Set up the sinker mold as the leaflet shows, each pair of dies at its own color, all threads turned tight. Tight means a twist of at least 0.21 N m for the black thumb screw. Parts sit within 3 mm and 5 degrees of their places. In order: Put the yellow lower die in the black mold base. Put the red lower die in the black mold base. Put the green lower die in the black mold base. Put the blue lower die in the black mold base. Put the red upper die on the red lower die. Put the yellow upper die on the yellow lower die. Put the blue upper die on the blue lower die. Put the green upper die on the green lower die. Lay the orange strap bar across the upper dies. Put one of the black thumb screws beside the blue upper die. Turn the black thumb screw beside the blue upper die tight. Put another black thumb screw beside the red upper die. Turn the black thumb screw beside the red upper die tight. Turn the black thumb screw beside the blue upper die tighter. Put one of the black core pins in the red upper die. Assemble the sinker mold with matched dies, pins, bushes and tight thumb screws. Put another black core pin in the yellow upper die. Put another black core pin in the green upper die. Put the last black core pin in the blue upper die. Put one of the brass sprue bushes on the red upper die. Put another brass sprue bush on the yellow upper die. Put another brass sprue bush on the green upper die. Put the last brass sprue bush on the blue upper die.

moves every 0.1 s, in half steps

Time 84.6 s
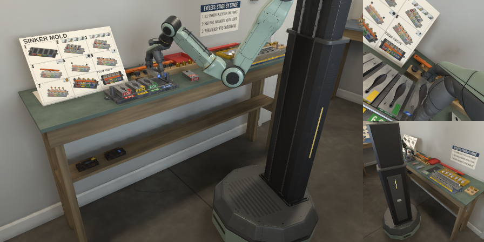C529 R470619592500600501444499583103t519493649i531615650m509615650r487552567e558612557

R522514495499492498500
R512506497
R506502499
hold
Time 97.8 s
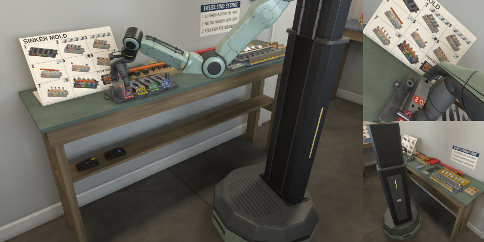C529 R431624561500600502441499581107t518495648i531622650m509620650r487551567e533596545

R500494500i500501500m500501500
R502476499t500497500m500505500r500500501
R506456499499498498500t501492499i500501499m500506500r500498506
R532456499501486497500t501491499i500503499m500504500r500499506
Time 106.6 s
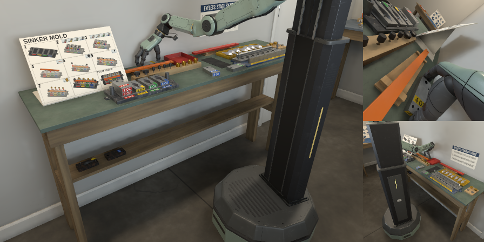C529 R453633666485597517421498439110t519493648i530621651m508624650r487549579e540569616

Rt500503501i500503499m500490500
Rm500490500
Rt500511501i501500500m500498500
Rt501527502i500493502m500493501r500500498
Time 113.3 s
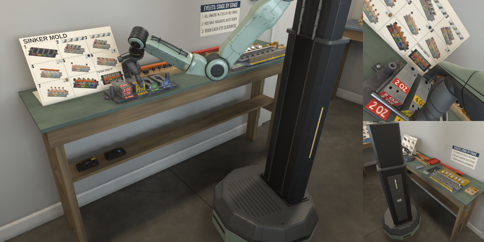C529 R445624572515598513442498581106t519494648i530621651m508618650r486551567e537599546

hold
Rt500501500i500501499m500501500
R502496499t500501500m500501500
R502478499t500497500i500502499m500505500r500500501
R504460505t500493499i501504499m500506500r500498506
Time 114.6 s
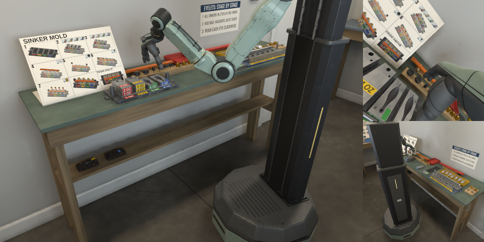C529 R468609596514598513442498581115t519487647i531624650m508625650r487548579e548606557

R551484556
R539490544
R527494530
R516494517
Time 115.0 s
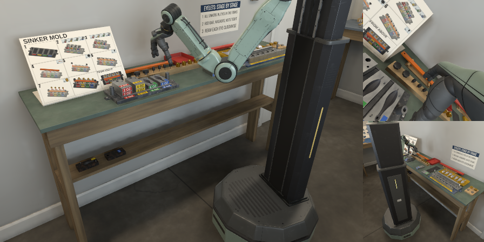C529 R477607607515598513442498581115t519487647i531624650m508625650r487548580e552608562

R508496507
hold
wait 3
R500500500
hold
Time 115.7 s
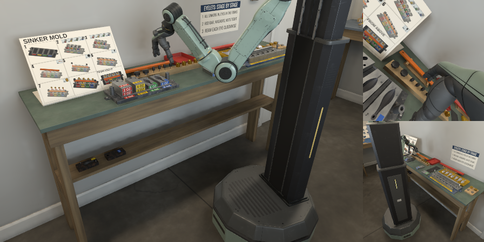C529 R478606608515598513442498581115t519487647i531624650m508625650r487548580e552608562

Re504494500
Re508490499
R500502500e512488497
Re514486496
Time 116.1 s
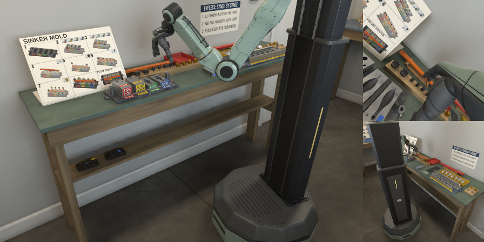C529 R478606608515598513442498581115t519487647i531624650m508625650r487548580e553606562

Re514484496
Re515482495
Re518478496
Re520476495
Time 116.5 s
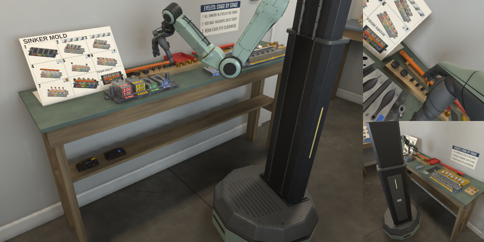C529 R478606608515598513442498581115t519487647i531624650m508625650r487548580e557602561

Re520474495
Re520472495
Re520470495
Re520470495
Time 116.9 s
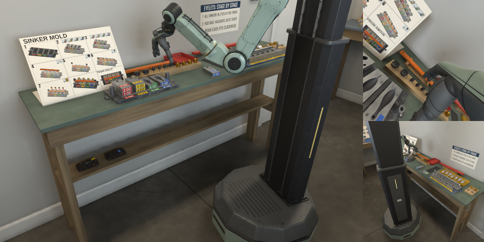C529 R478606608515598513442498581115t519487647i531624650m508625650r487548580e561596560

Re520470495
Re518468496
R500500500e518466496
Re518466496
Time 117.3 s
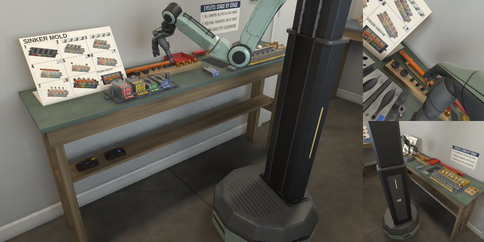C529 R478606608515598513442498581115t519487647i531624650m508625650r487548580e565589559

Re518466496
Re515466495
Re514466496
Re514466496
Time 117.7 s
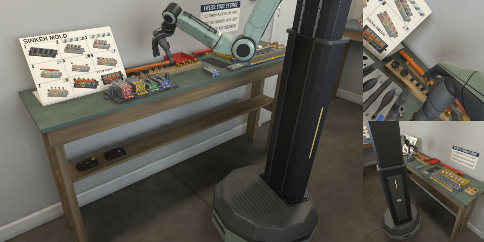C529 R478607608515598513442498581115t519487647i531624650m508625650r487548580e568581558

Re512464497
Re512464497
Re512464497
Re512464497
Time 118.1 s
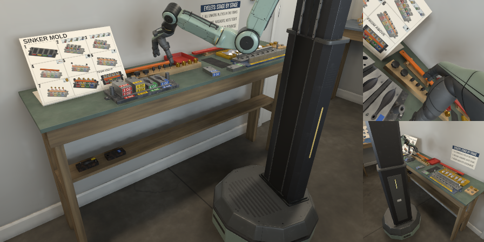C529 R478607608515598513442498581115t519487647i531624650m508625650r487548580e571573557

R500498500e510464498
Re506472499
Re506478499
Re504484498
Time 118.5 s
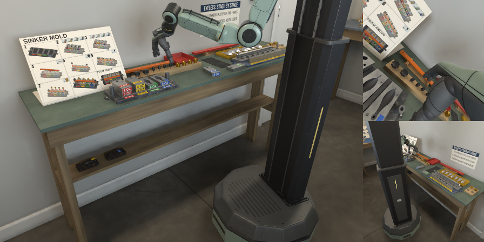C529 R478606608515598513442498581115t519487647i531624650m508625650r487548580e573566557

Re502486499
R502498499
hold
hold
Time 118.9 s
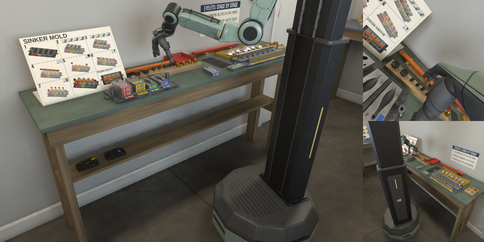C529 R478606608515598513442498581115t519487647i531624650m508625650r487548580e573565557

hold
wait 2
B500500506
B500500518
R499500498 B500500533
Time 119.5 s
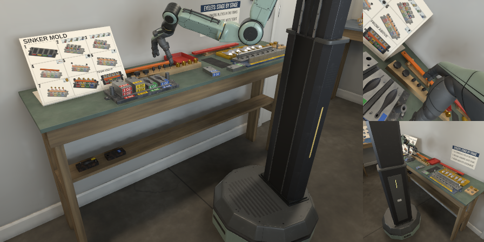C529 R477606604515598513440498580115t519487647i531624650m508625650r487548580e573565556

B500500544
R498498496 B500500551
B500500552
B500500548
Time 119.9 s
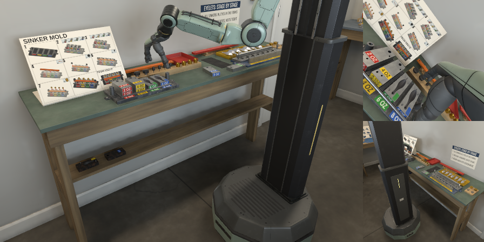C529 R471606582512598516429498570115t519487647i531624650m508625650r487548580e574565549

B500500539
B500500527
R501500502 B500500513
R502500504 B495500502
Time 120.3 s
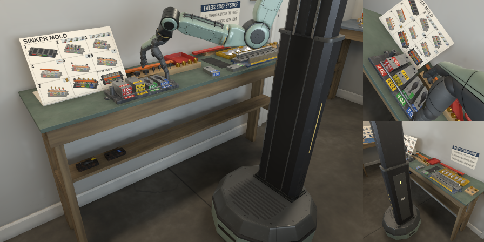C529 R470606569511598517423498564115t519487647i531624650m508625650r487548580e574565545

B485500499
B473500499
B462500499
B454500500
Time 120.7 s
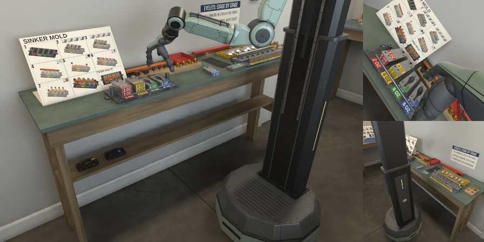C529 R478606576512598517423498564115t519487647i531624650m508625650r487548580e583565551

B449500500
R500500500 B446500500
B446500500
B451500500
